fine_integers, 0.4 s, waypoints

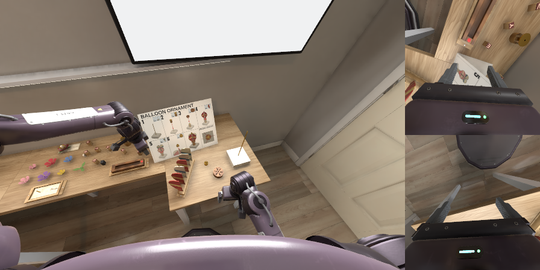R 305 -153 54, 0 0 -100, 0 100 0, 110. L 558 288 151, 24 11 -97, 77 58 25, 72. Base. Camera 132 -3 736, 65 -3 -76, -5 -100 0
30463,-15282,5362,1,-31400,16,11000,55823,28773,15118,13266,26471,3054,7200,0,0,0

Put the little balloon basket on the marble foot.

30450,-15250,5333,1,-31406,7,11000,59229,34048,13265,19840,21284,5872,7200,7,16,0
